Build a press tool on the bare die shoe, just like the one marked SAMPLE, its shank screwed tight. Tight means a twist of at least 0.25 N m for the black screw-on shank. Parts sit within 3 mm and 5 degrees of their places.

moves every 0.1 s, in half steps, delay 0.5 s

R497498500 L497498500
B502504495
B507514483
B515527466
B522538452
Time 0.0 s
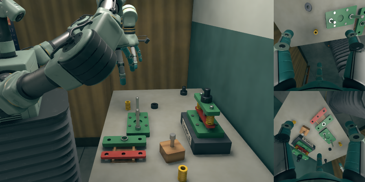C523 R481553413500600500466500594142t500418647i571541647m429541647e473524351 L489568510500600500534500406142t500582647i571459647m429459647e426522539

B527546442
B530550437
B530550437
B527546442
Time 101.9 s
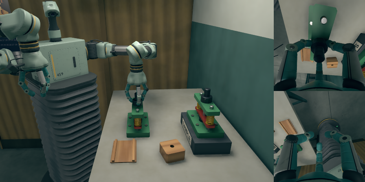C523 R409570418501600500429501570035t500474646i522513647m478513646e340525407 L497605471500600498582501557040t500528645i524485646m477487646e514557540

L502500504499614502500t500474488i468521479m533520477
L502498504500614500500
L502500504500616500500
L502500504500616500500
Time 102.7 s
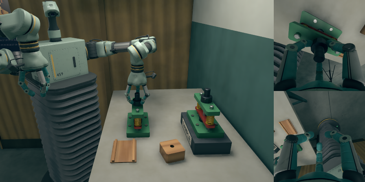C523 R409570418501600500429501570035t500474646i522513647m478513646e340525407 L497605471497600500578502437040t500528645i524485646m477487646e513549540

L502500501500616500500
L502500501500616500500
L502500501500616500500
L502500501500616500500i469522479m534519477
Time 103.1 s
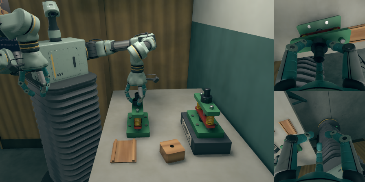C523 R409570418501600500429501570035t500474646i522513647m478513646e340525407 L497606471497600501524502403040t500528645i524485646m477487646e513545540

L502500501500616500500
L502500501500614500500
L500500500500614500500
L500500500500616500500
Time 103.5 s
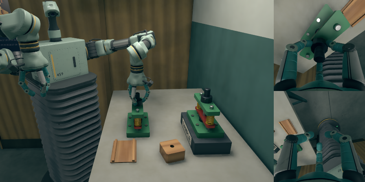C523 R409570418501600500429501570035t500474646i522513647m478513646e340525407 L497606471499600503460502408040t500528645i524485646m477487646e512542539

L500500500500616500500
L499500502500616500500
L499500502500616500500
L499500502500616500500
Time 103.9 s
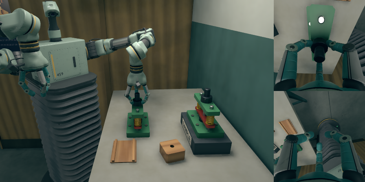C523 R409570418501600500429501570035t500474646i522513647m478513646e340525407 L497606471500600503413502451040t500528645i524485645m477487646e511539538

L499500502500610500500
L499500502498604499500
L499500502498578499500
L499500502500546497500
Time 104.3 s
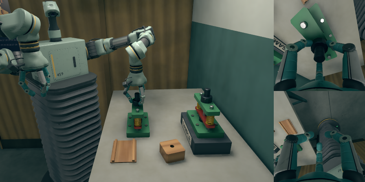C523 R409570418501600500429501570035t500474646i522513647m478513646e340525407 L497606471501600502401501513040t500528645i524485645m477487646e510537539

hold
L499500502501506498500
hold
hold
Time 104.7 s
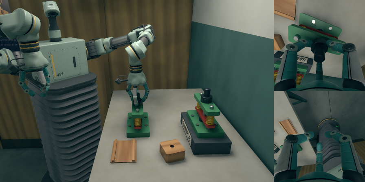C523 R409570418501600500429501570035t500474646i522513647m478513646e340525407 L497606471502600500428501569040t500528645i524485646m477487646e510535539

hold
L499496502500500500500
hold
hold
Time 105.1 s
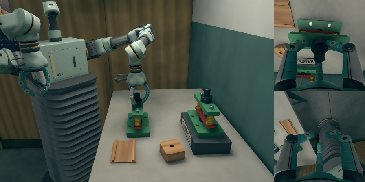C523 R409570418501600500429501570035t500474646i522513647m478513646e340525407 L497606471503600500443502582040t500528645i524485645m477487646e510534539

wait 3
L498496503500500500500
hold
hold
L499496502
hold
hold
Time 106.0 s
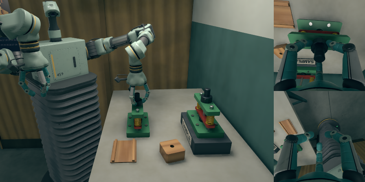C523 R409570418501600500429501570035t500474646i522513647m478513646e340525407 L497606471502600500444501583040t500528645i525486646m477487646e509534539

Lt500475489i470521480m532519478
L498500503t500488496i484511493m517510492
L498502503498500499500t500501500i500500501m500500501
Lt500501500i501499500m499499500
L498502503498494499500t500502500i502499500m498499500
L498502503500472500500t500503499i503499499m498498499
L499502502500444500500t500503500
L500500503500412500500t500501500
L500498503500386500500t500499500
L500496503500370500500
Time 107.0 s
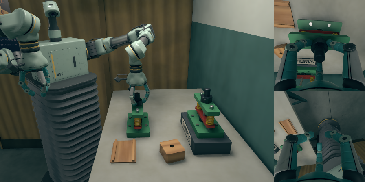C523 R409570418501600500429501570035t500474646i522513647m478513646e340524407 L497606471502600500444501583044t500531646i526485646m475486647e510534539

L499496502500364500500t500500501i501499500m497499500
L499498502500362500500t500502501i501499501
L499498502501362498500
L500498503500360500500
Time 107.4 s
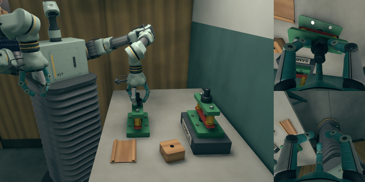C523 R409570418501600500429501570035t500474646i522513647m478513646e340525407 L497606471502600501424501566049t500533646i528484645m473484646e510535539

L499498504500360500500t500501500
L499498504500360500500
L499498504500360500500m499500500
L500496503500360500500
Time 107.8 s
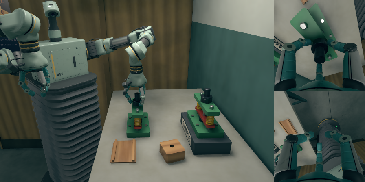C523 R409570418501600500429501570035t500474646i522513647m478513646e340525407 L497606471501600502400501497051t500533646i529483646m471483646e510537538

L500498503500360500500i501500500
L499498502500362500500
L499498502500362500500
L498498503500362500500e506532502
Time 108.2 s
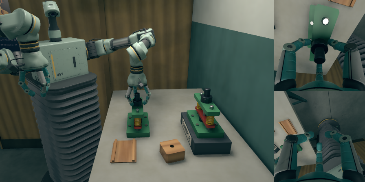C523 R409570418501600500429501570035t500474646i522513647m478513646e340525407 L497606471499600503432501426053t500535646i530483646m470483646e511540538

L498498503500360500500
L499498504500360500500
L500498503500360500500
L500498503500360500500
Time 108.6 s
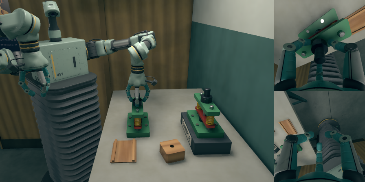C523 R409570418501600500429501570035t500474646i522513647m478513646e340525407 L497606471497600501505502400054t500535646i530483646m470483646e512543539

L499498502500362500500
L498498503500362500500
L498498503500360500500
L498498503500360500500
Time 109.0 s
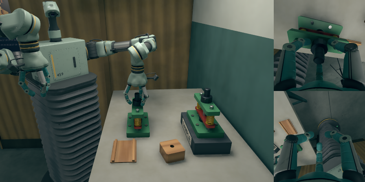C523 R409570418501600500429501570035t500474646i522513647m478513646e340525407 L497606471497600499575502433054t500535646i531483646m470483646e513548541

L499498502500360500500
L499498502500362500500
L499498502500364500500
L499498502500374500500
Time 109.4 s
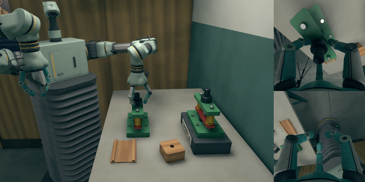C523 R409570418501600500429501570035t500474646i522513647m478513646e340525407 L497606471499600497600502506054t500535646i531483646m470483646e514552541

L499496502500392500500
L498498503500426500500
L498498503
hold
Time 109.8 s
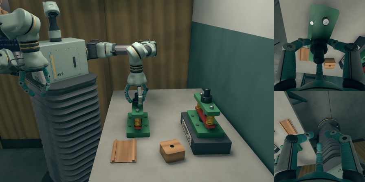C523 R409570418501600500429501570035t500474646i522513647m478513646e340525407 L497606471501600497566502575054t500535646i531483646m470483646e514557540

hold
hold
hold
Lt500495500i496502500m504502500
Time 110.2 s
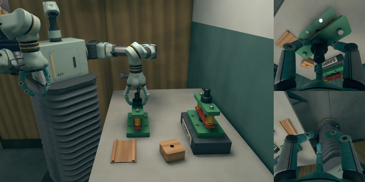C523 R409570418501600500429501570035t500474646i522513647m478513646e340525407 L497606471502600498508501600054t500535646i531483646m470483646e514560539

hold
Li496502500
L500496503500504500500t500495500i496502500m504502500
L500496503500526500500t500501500i496502500m504502500
L500498503500554500500t500501500i501500500
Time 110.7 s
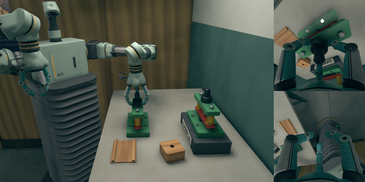C523 R409570418501600500429501570035t500474646i522513647m478513646e340525407 L497606471502600499502501600054t500535646i531483646m470483646e514560539

L500498503500588500500t500493498i493505498m507503498
L500498503500614500500t500481493i479513490m520511490e500486503
L498498503499630502500t500472487i467520480m531517480
L498498503499638502500t500471486i465521477m534519478
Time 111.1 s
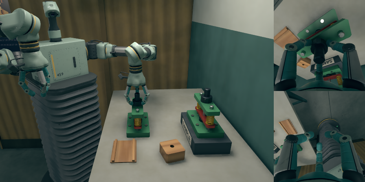C523 R409570418501600500429501570035t500474646i522513647m478513646e340525407 L497606471502600499503501600044t500530647i527485647m474485646e514560539

L499496502500640500500i466521478
L499496502500640500500m533518479
L499496502500640500500
L498496503500640500500
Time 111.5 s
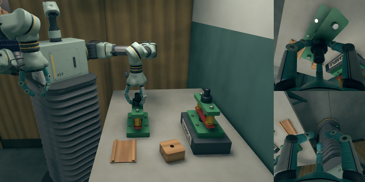C523 R409570418501600500429501570035t500474646i522513647m478513646e340525407 L497606471501600498550501586041t500528646i525484646m476487646e514558540

L499496504499640502500
L499496504499640502500
L499496504499640502500
L499496504500640500500
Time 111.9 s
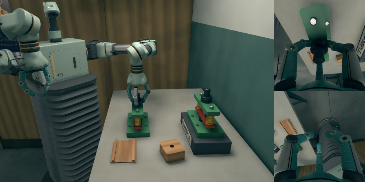C523 R409570418501600500429501570035t500474646i522513647m478513646e340525407 L497607471499600498597502525040t500528646i524484646m476487646e514554540

L500496503500640500500
L500496503500640500500
L500496503500638500500
L500496503500638500500
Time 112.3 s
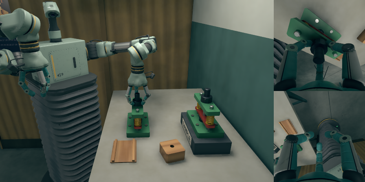C523 R409570418501600500429501570035t500474646i522513647m478513646e340525407 L497607471497600499586502448040t500527646i524484646m476487646e513550541

L500496503500640500500m534517478
L500496503500640500500
L502496504499640502500
L502496504500640500500
